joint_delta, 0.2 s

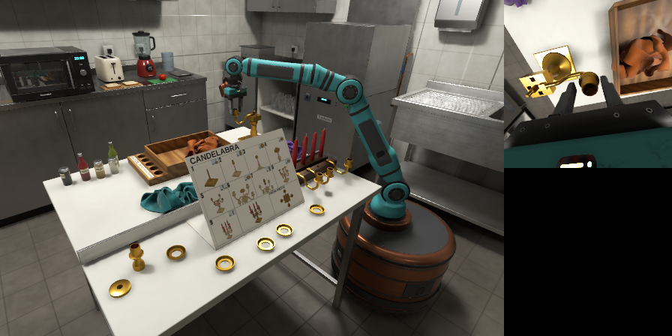R joints -27 27 58 -1 94 42, 829 388 203, 0 -1 -100, 25 97 -1, 46. Base. Camera -102 1548 663, 51 -72 -47, -81 -59 2

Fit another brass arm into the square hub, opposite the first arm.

R501501488504508499500
